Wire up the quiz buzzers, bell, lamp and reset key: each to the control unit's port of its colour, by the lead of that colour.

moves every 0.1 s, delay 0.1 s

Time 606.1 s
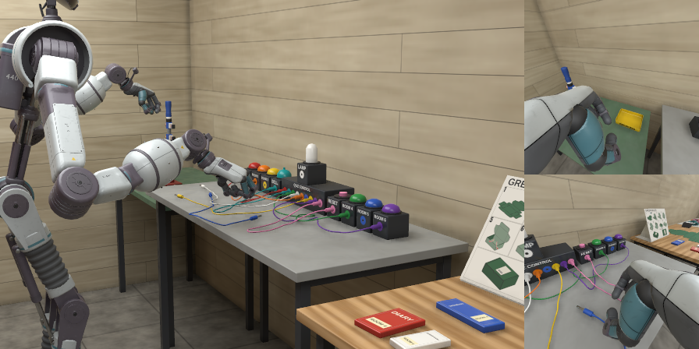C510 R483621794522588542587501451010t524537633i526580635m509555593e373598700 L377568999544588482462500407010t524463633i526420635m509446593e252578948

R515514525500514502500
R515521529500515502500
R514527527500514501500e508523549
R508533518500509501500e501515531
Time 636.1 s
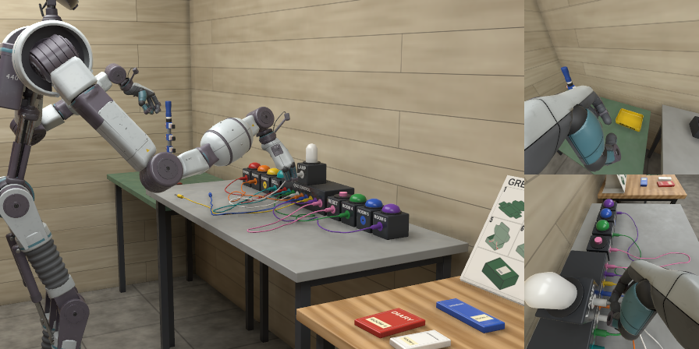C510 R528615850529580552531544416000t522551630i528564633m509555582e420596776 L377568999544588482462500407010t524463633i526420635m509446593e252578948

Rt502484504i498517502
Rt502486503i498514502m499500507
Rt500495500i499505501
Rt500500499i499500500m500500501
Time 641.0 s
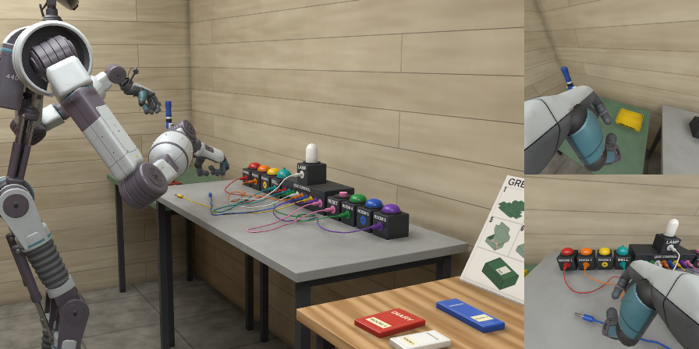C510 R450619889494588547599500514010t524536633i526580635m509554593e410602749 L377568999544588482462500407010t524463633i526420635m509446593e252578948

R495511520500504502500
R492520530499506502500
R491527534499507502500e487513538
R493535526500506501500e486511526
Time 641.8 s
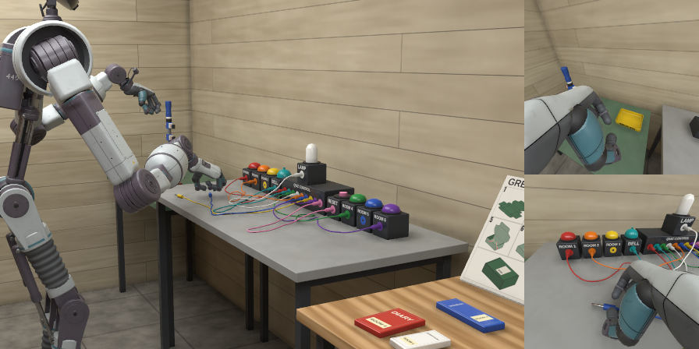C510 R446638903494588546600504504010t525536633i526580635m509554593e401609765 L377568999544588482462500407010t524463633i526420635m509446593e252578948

R499515500e496502498
R499510500
Ri500499501
Rt499504500i500496501
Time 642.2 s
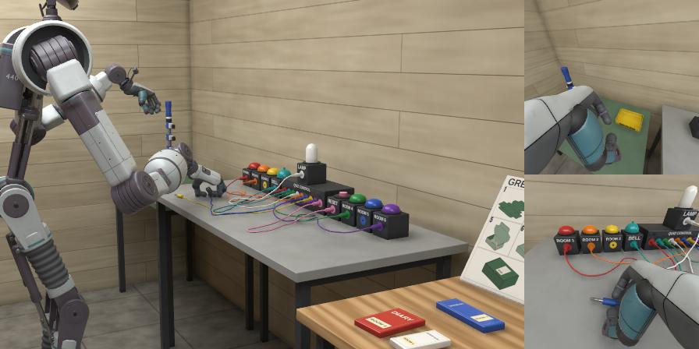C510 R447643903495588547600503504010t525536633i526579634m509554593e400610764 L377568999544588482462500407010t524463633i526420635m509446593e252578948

hold
Ri500496501
Rt500503501i501496501
hold
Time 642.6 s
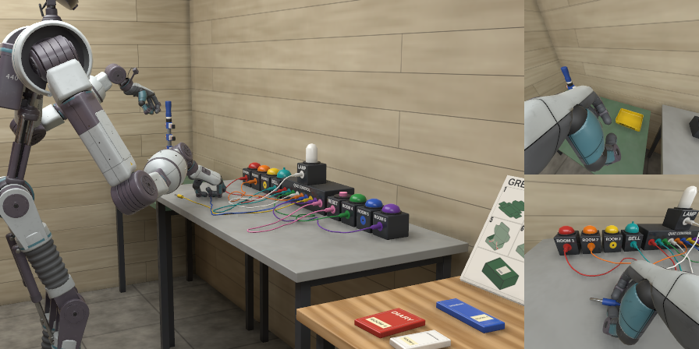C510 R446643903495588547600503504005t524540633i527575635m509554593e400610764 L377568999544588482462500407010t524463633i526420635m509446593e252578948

R500505500t499503501i500496501
Rt499503500i499500500
Rt500499500i500499500
Rt500502498i500496498m500500497
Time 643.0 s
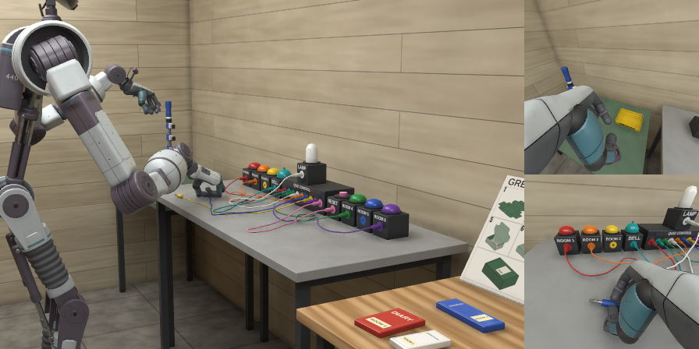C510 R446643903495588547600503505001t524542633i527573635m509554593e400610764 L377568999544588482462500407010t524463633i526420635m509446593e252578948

Rt500505497i501493497m500499496
Rt500507497i501493497m500499496
R500503500t500508498i501493498m500500496
R500498500m500500496
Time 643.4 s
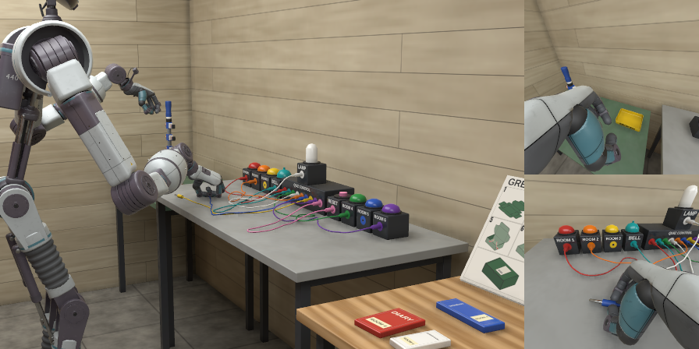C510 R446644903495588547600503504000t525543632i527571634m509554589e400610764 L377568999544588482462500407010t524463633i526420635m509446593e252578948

R500492500500501500500m500500496
R500481500500501499500t501508497i502492497m500500496
R500471500t501506498i501494498m500500496e508495502
R499465500500499498500t500503499i500497499m500500496e511493502
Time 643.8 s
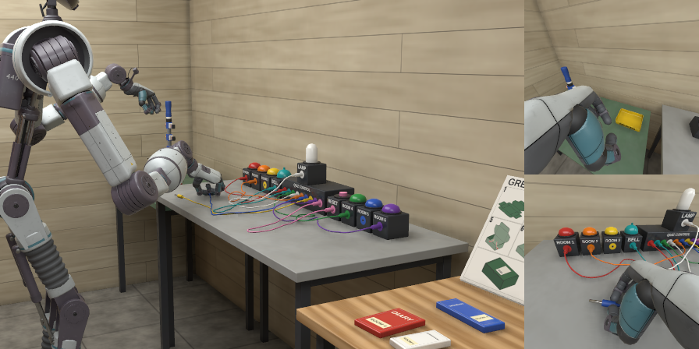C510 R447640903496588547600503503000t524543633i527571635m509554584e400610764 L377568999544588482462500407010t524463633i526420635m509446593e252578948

R499464500m500501497e511494503
R500468500500500499500m500501498e509495505
R500474500500500499500t501504498i501496498m500502498e507496505
R500485500m500501499e504497503
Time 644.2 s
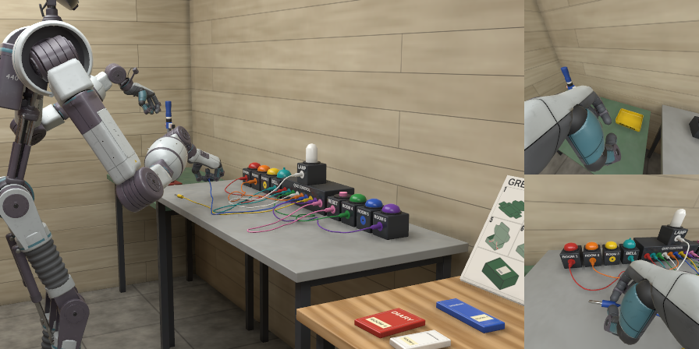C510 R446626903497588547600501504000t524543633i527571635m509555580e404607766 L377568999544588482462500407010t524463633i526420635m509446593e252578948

Re502499501
hold
hold
hold
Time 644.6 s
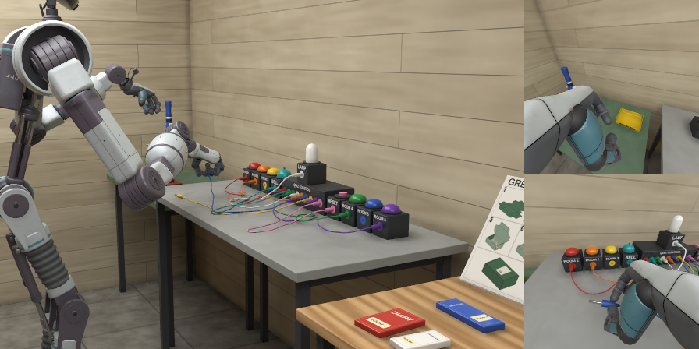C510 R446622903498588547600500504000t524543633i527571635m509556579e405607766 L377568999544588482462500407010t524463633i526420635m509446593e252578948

R504496490500503500500
R510491479500506500500
R516485467500508500500e502497480
R519482460500509500500e504495476
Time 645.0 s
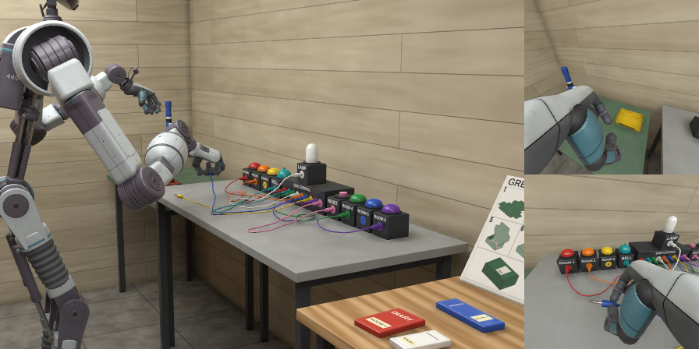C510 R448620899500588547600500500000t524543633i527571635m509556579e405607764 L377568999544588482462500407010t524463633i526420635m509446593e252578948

R521481455500511500500e504495474
R521482455499512500500t501505498e503495475
R522481455499512500500i501495497e503494476
R523480454499511500500t501507497i501494497e503493476
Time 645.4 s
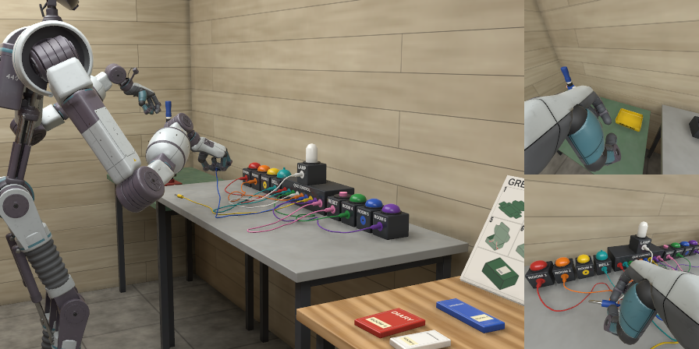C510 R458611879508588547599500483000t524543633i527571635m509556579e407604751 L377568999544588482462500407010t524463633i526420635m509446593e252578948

R523485453499512501500i501493497e501494475
R524487453499512500500t501508496i501492496e501493475
R524488453500512500500t501509496e501493475
R525491453499512500500i502492496e500493474
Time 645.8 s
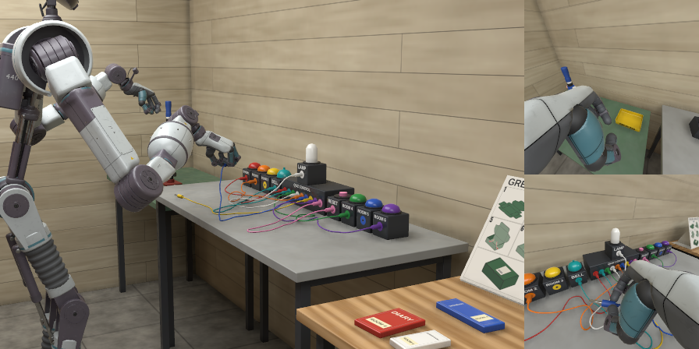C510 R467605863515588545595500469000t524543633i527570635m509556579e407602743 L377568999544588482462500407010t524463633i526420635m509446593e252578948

R525493453499512500500t501508497i501493497e499492475
R526494453499511500500t501509496i501492496e499491475
R526499453499511500500t501508497i501493497e497492474
R527501453500512500500t501507497e497492475
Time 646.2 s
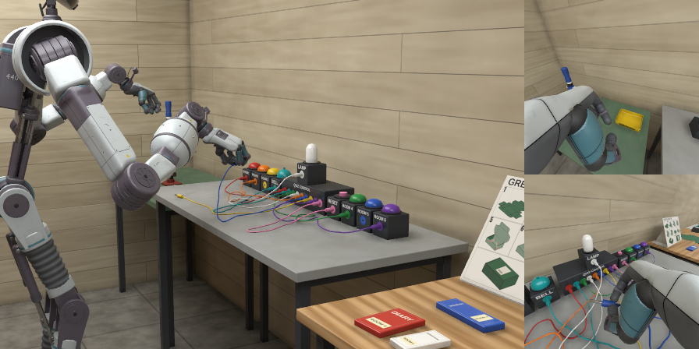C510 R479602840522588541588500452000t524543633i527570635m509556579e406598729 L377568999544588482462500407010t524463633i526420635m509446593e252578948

R528501453500512500500t501506498i501494498e497492477
R528504453499511500500t501504498i501496498e496492478
R528504453499511500500e496492479
R528503454500511499500e496492481
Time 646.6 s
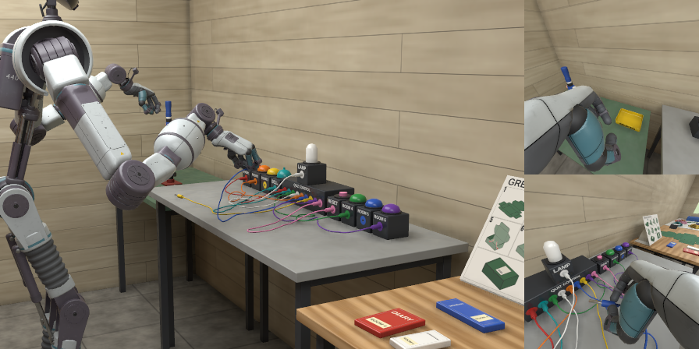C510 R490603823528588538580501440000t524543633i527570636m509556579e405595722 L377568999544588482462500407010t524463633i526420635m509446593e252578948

R528506455500511500500e497493483
R530507456500511500500t500505498e498493486
R532507457500511500500e500492489
R532510458499511501500i501495498e500494492
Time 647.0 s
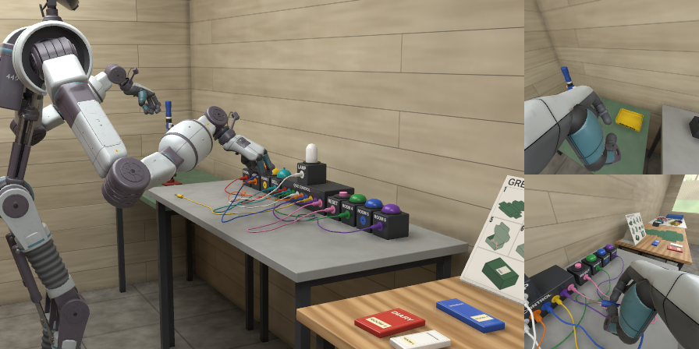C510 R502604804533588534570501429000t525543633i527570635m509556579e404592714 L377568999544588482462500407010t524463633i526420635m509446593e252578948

R534511459500511501500t501506497i501494497e502495495
R535512460500510501500t501507497i501493497e503495497
R536513462500510501500t501508496i501493496e505496499
R537514464501509500500t501509496i501492496e507497503
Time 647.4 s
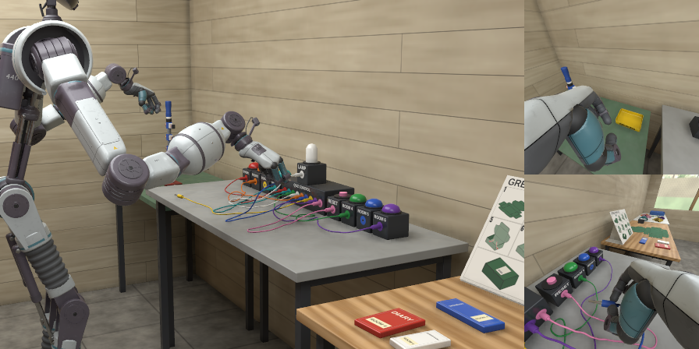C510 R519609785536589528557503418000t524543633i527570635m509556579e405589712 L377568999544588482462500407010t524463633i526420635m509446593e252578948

R538517465501509501500e509498506
R539517466501509501500e511497509
R539517468501509501500e514496511
R539518469501509501500e515496513
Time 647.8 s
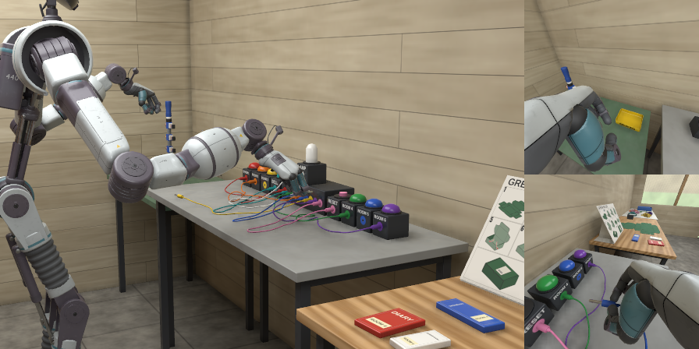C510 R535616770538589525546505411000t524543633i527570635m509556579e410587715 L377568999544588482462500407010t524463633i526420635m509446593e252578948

R540519470501509500500e517496516
R540519474501508500500
R536521483501506500500
R532521493501504500500
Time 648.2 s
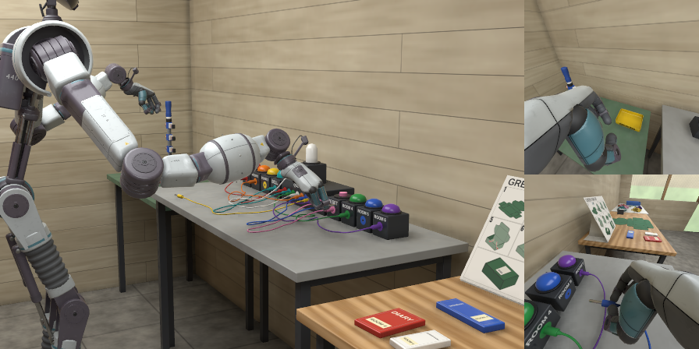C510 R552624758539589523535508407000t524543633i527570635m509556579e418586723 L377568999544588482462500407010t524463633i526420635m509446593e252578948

R528521503
R525520510
R520519512
R516515511
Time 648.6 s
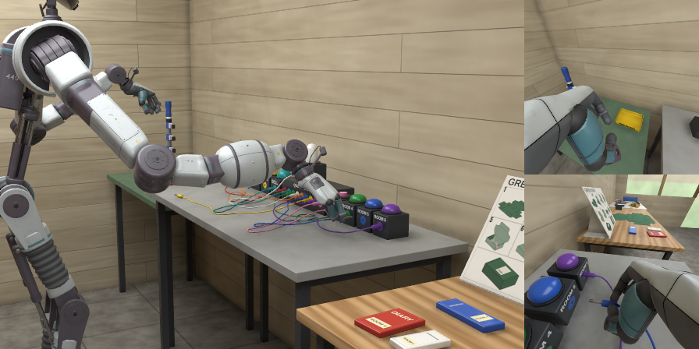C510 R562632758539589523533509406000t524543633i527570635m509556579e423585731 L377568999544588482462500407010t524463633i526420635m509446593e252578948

R510509507
hold
R500500501t501508497i501493497
Rt501505498i501496498
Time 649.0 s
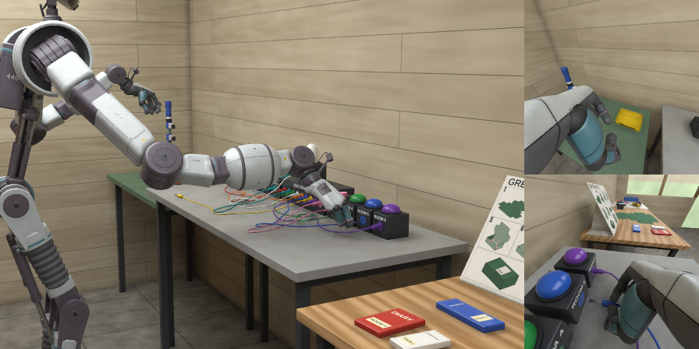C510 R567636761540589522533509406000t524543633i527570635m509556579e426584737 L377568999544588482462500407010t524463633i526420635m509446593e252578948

R500500501t501504498
R504499502500498499500
R509498504501496498500
R511498505501496498500
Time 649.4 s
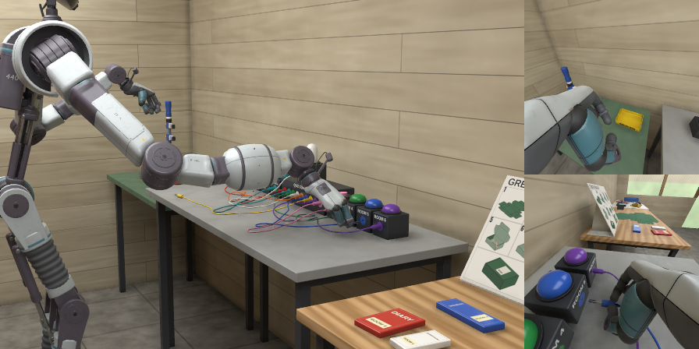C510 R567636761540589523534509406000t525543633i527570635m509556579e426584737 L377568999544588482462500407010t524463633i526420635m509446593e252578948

R509499505
R505499503
hold
hold
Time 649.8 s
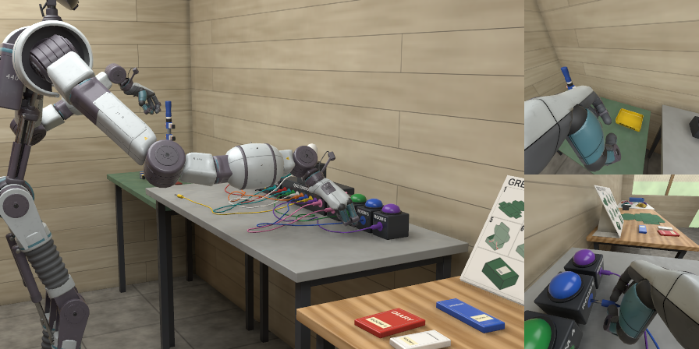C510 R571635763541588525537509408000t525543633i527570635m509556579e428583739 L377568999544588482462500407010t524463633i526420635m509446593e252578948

hold
R504500502t501508497i501493497m500500501
R508500504t501512495i502490495
R510500506i502489494
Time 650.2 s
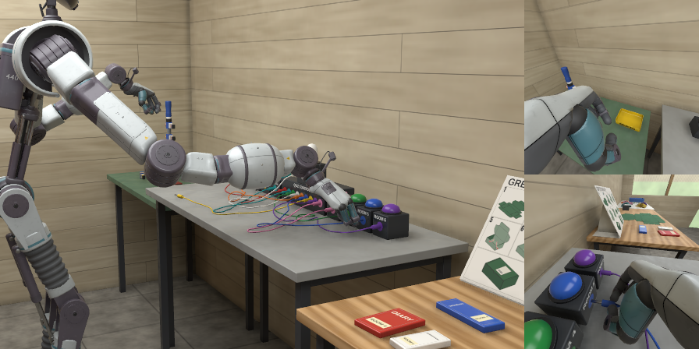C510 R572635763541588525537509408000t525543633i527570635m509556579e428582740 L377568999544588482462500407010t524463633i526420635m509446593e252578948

R509500505t501509496i501492496
R506500505t501503499i500497499
Rt501499500i500501500
hold
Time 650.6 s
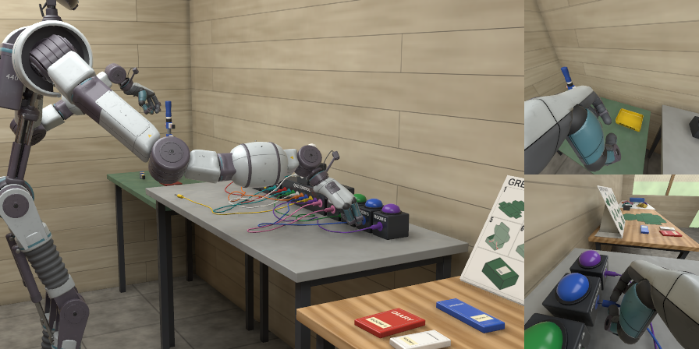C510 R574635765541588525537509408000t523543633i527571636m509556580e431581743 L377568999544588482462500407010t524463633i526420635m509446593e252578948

Rt501499500i500501500
Rt501498500
Rt501496500i500503500
Rt500493500i499508499m500499504
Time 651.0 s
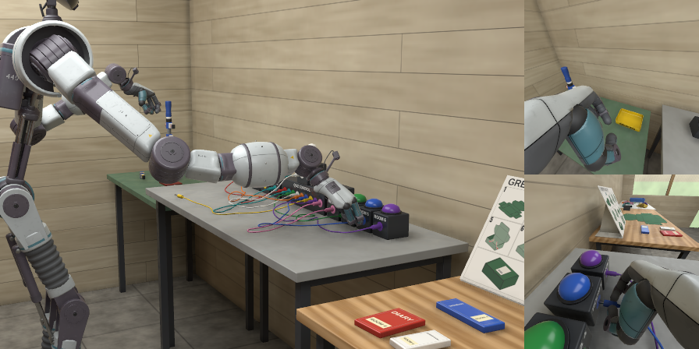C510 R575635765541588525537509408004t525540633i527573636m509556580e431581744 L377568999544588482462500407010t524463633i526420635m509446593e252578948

Rt500495500i499509499m500498508
Rt499499500i499505500m500499509
R500500499i500501500m500500507
R496502497m500500505e498500493
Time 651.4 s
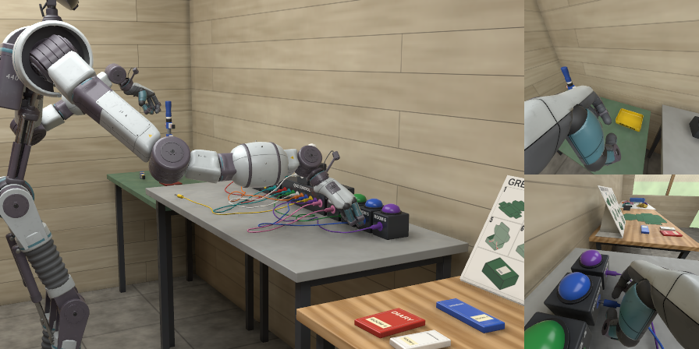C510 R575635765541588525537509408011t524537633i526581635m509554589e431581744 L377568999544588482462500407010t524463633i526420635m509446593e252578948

R491503495i500499500
R489503494m500500502
R490503494
R494502496
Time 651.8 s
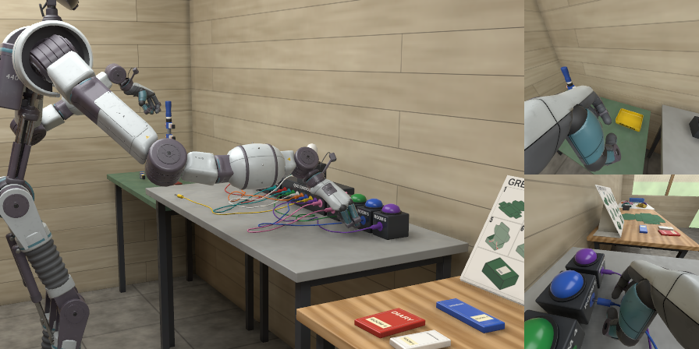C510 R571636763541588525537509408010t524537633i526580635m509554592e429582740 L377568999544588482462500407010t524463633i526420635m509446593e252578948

hold
hold
Rt500501500i500499500
Rt500504500i500495500
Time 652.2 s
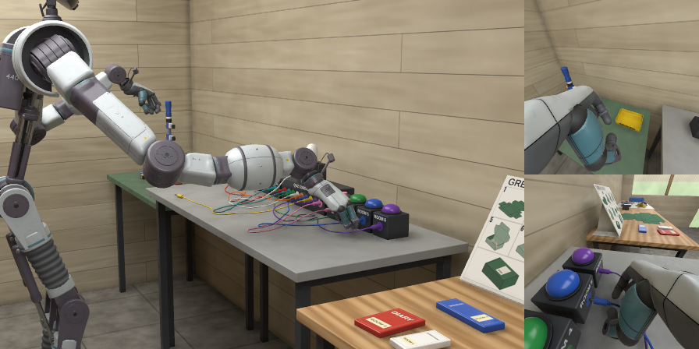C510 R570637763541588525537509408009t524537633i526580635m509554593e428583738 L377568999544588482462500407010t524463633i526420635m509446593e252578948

hold
Rt500503500i500495500
Rt500502500i500495500
Rt500503500i501495500
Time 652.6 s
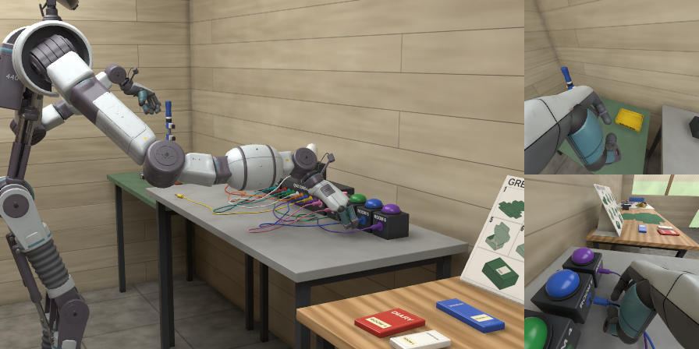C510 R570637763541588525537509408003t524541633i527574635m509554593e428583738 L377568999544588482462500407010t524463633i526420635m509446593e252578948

Rt500503500i501495500
Rt500504500i501495500
Rt500504500i500495500
Rt500504500i500495500
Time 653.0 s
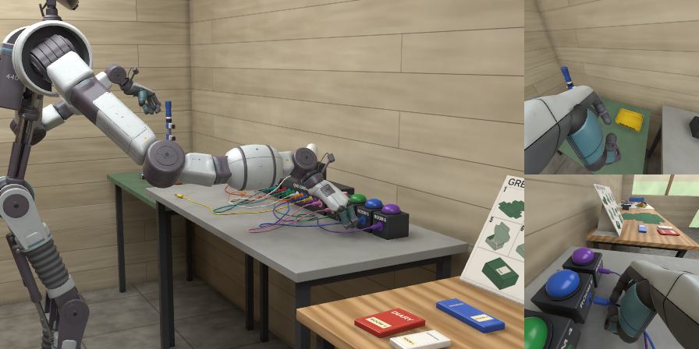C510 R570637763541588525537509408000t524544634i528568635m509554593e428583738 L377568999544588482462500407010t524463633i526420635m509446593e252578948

R501500500t500505499i500495499
R504500502t500502499i500500499
R507500504t501508495i501492495m500500498
R510500506t503515492i503485491m500499496
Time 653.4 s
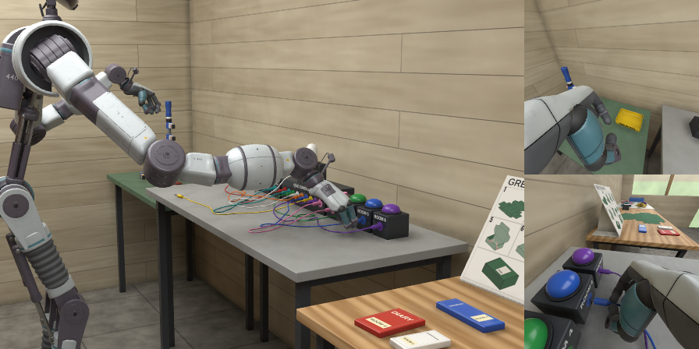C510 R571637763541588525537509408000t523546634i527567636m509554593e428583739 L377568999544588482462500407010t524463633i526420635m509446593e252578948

R512500507t505522488i505479486
R513500509t506524486i505476484m500500496
R514500509i505477484m500500496
R513500509t509522488m500500496
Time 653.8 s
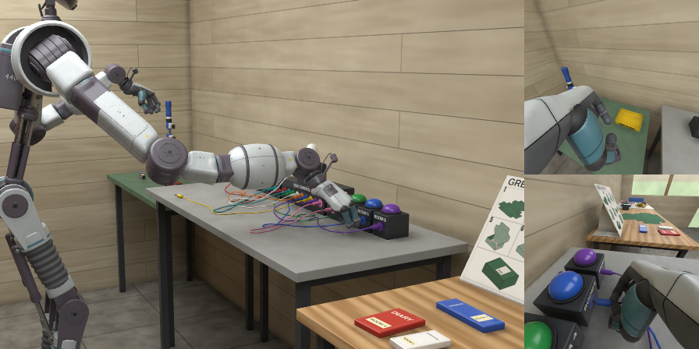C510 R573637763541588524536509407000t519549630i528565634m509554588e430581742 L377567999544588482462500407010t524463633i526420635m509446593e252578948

Ri505478485m500500496
Rm500500496
hold
Rm500501497
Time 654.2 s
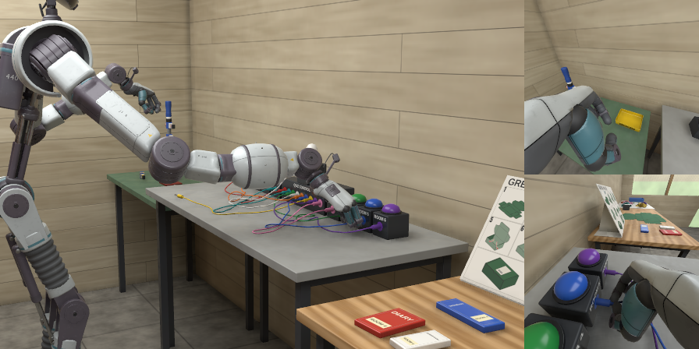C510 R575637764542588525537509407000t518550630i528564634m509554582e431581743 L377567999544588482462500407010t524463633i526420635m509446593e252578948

R506499506
R505499506
R502499504m500501498
R498499502
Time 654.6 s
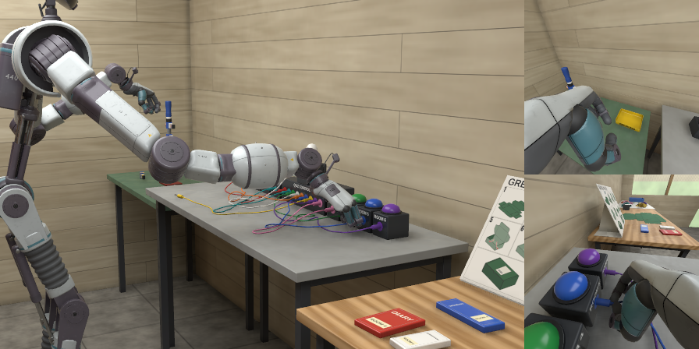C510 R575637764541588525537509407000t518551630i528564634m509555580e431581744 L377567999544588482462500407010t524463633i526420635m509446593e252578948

R498499502
R499499502
Rt507512493i503487490m500499503
Rt505498500i500503498m500500507
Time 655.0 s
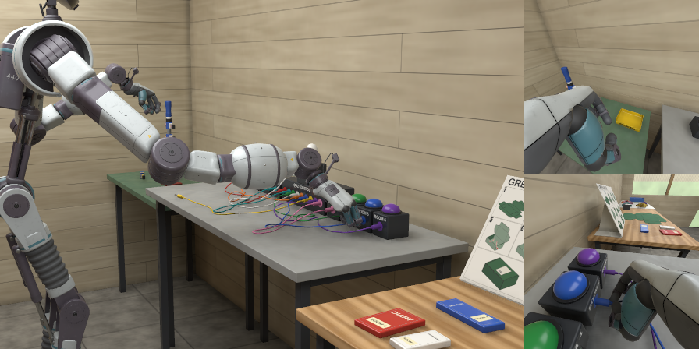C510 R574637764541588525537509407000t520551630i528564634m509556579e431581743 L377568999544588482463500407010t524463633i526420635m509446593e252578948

Rt503487503i498515501m500499513
Rt503486503i498516501
Rt504487502i498513501m500500507
Rt502495501i499504501
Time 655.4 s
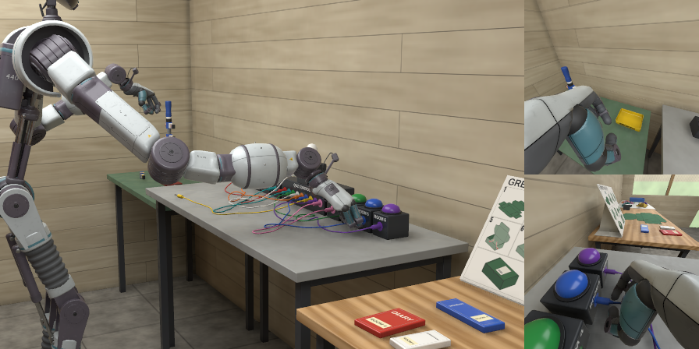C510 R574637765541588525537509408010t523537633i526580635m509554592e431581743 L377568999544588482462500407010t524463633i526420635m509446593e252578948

Rt501500500
R500499500i500498500m499500500
R498492499
R495485497
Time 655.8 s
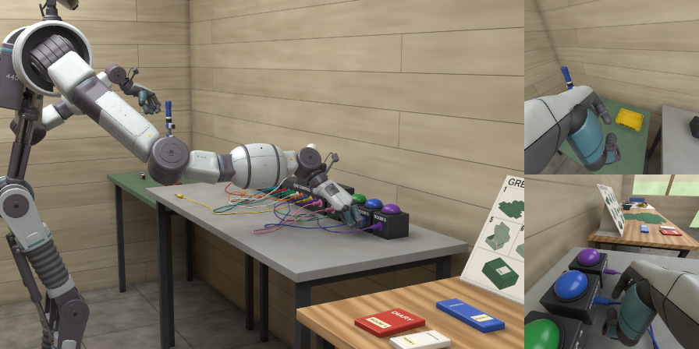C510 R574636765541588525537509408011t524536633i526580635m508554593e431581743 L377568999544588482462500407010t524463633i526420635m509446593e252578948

R490481493
R485482491499500500500
R479482488e486503471
R476481487499500500500
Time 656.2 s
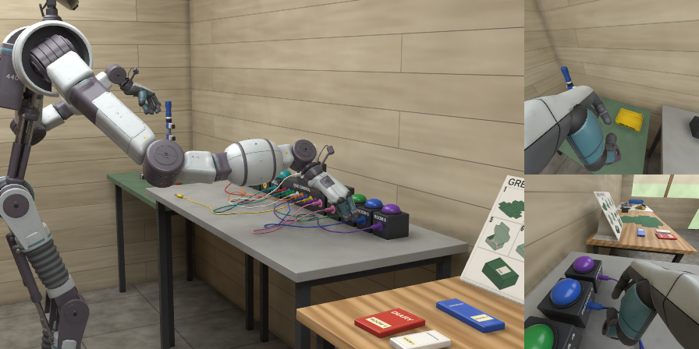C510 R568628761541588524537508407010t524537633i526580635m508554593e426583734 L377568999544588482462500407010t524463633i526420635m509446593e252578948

R479484488499500500500
R485488492499500500500
R492494496
hold
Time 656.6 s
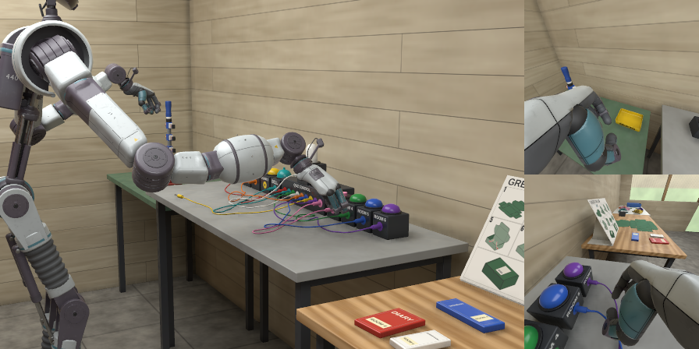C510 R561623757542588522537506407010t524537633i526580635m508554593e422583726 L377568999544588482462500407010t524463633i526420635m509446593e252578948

hold
hold
R492498508500496500500
R482497517500493500500
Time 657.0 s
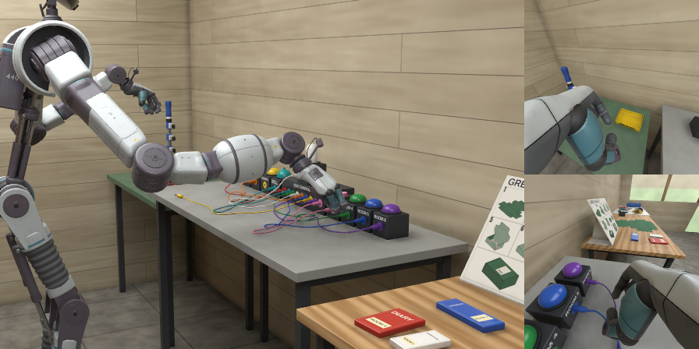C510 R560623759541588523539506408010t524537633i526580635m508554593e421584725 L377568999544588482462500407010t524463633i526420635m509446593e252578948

R471497526500490500500
R465497533500487499500e480507480
R462496537500485499500e480505479
R461496538500485500500e482504481
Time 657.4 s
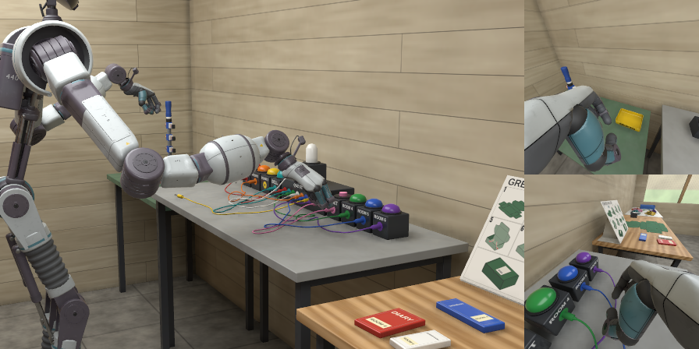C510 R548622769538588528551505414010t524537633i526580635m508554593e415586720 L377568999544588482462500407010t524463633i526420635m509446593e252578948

R461497538500484501500e484503484
R461498538500484500500e485503485
R461496539500484500500e486502487
R460496539500485500500e488502489
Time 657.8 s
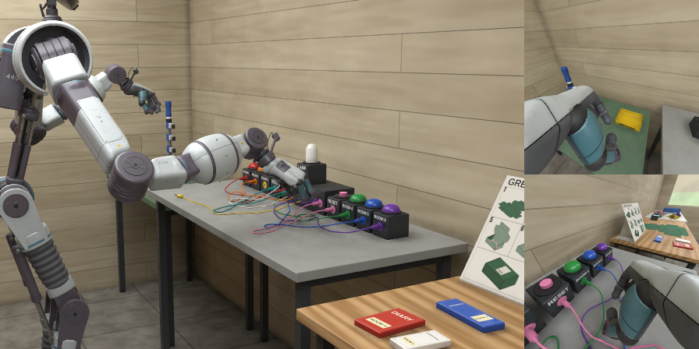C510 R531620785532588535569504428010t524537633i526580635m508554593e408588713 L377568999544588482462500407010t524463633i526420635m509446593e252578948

R461495539500485500500e490501491
R461497539500484500500e491501492
R461496539500484500500e493500493
R461497539500484500500e494500495
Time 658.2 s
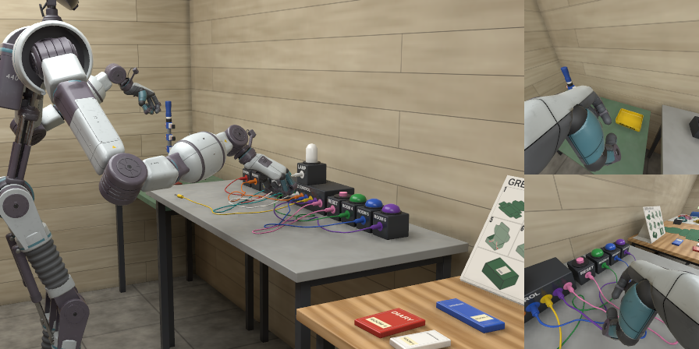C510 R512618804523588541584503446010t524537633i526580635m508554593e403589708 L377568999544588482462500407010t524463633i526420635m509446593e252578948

R461497539501485500500e495501497
R461496539501485501500
R461496539500484501500
R461496540500484500500
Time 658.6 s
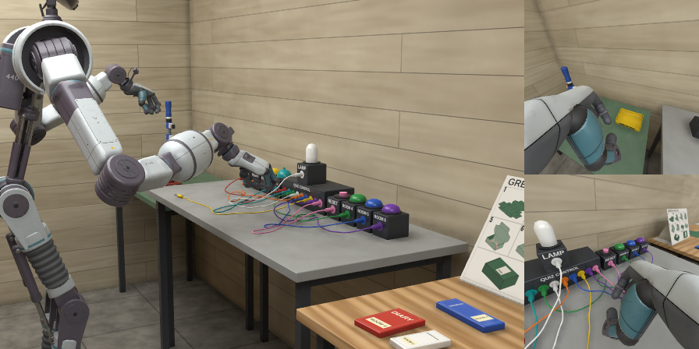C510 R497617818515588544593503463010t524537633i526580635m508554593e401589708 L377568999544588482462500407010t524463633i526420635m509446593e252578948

R461496539501484500500e500502504
R461497539501485500500e502502505
R462496539500485500500e504503507
R462497539500485500500e504505510
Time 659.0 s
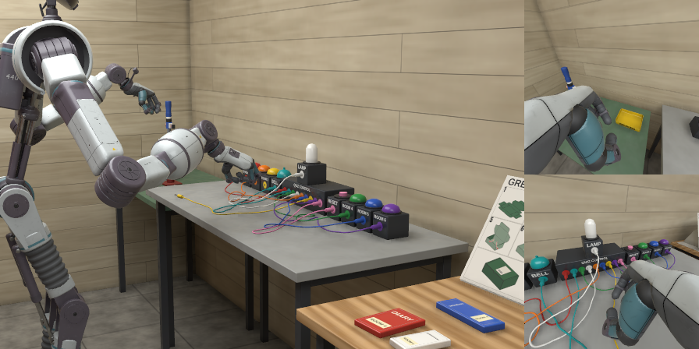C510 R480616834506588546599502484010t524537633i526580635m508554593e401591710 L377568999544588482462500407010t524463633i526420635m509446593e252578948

R462495539501484500500e504505512
R461496540501484500500e504506514
R461496540501485500500e505506517
R461497539500485500500
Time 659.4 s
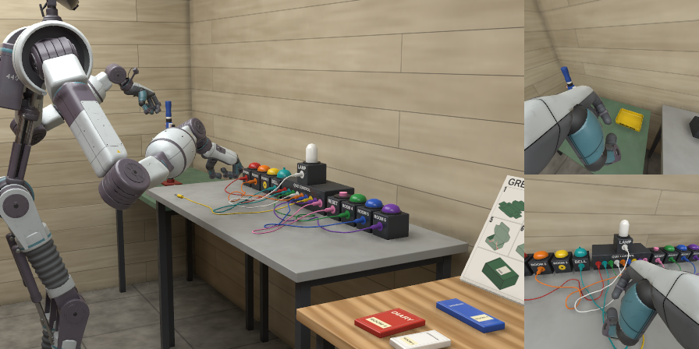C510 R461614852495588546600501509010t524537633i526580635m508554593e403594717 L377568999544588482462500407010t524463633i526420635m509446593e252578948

R461498539500485500500
R461500539501485500500
R461503540501485500500e505508522
R462505539501485500500
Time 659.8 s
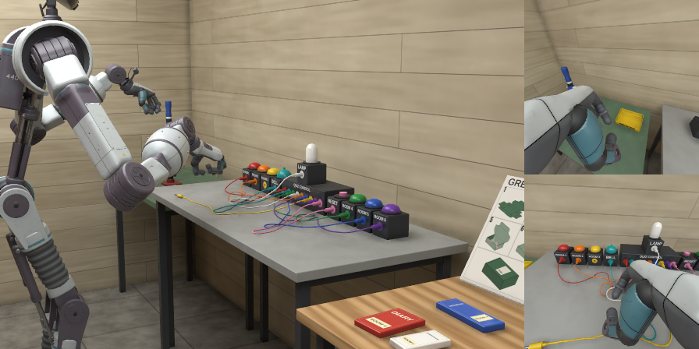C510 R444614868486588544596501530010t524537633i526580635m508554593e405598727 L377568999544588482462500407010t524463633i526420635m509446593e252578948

R463509538500485500500
R465511536501486500500
R472510528501489500500
R480508520501492500500
